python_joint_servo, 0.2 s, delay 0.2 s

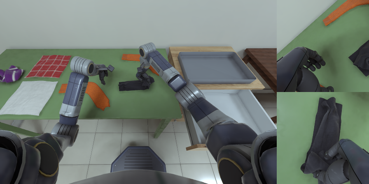R joints -2 61 -44 47 40 -94 -36, 563 -58 842, -20 -51 -83, 31 78 -55, 6, tips 18 29 126, 22 51 126, 2 49 125, -13 47 121, -27 48 109. L joints 34 36 -43 100 17 -89 16, 545 209 903, -1 0 -100, -100 0 1, 53, tips 15 -13 125, 21 -81 126, 4 -81 125, -13 -81 122, -27 -83 109. Torso joints 562. Base. Head 0 56. Camera 106 1 1411, 56 0 -83, 0 -100 0
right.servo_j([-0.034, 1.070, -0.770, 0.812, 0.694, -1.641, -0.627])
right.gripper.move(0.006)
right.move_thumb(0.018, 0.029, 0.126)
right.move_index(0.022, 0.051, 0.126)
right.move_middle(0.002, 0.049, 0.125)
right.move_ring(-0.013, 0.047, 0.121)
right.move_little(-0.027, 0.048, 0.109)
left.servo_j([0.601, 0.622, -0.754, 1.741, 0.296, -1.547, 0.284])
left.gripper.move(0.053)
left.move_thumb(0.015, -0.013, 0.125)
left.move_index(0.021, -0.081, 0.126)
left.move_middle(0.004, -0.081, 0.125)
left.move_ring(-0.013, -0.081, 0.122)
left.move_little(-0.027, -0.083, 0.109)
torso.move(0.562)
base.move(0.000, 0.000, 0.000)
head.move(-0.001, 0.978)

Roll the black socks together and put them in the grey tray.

right.servo_j([-0.201, 1.175, -0.852, 0.557, 0.657, -1.653, -0.775])
right.gripper.move(0.000)
right.move_thumb(0.019, 0.070, 0.107)
right.move_index(0.018, 0.029, 0.115)
right.move_middle(0.004, 0.040, 0.120)
right.move_ring(-0.013, 0.048, 0.121)
left.move_index(0.021, -0.080, 0.125)
